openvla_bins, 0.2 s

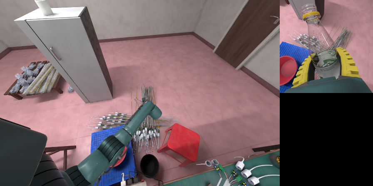R 27 124 799, -28 2 96, 71 -67 22, 54. Base. Head 98 52. Camera 1478, 0 -62 -79

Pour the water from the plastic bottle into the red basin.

131 106 114 148 115 147 123 128 128 128 128 128
